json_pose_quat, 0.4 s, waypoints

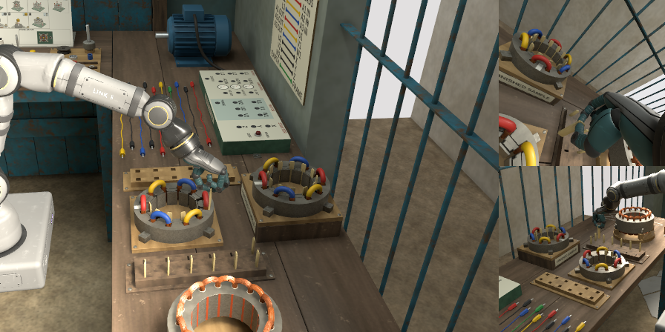R 550 -96 950, 3 -2 -100, 90 -44 4, 0, tips 15 32 90, 17 44 91, 6 37 54. Base. Camera 373 -1055 1637, 22 82 -53, 97 -21 7
{"arm": {"position": [0.550, -0.096, 0.950], "rotation": [0.020, 0.849, 0.529, 0.008], "gripper": 0.000, "thumb": [0.015, 0.032, 0.090], "index": [0.017, 0.044, 0.091], "middle": [0.006, 0.037, 0.054]}, "base": [0.000, 0.000, 0.000]}

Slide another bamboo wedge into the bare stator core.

{"arm": {"position": [0.521, -0.044, 0.930], "rotation": [0.035, 0.921, 0.387, 0.009], "thumb": [0.015, 0.036, 0.088], "index": [0.017, 0.040, 0.089]}}
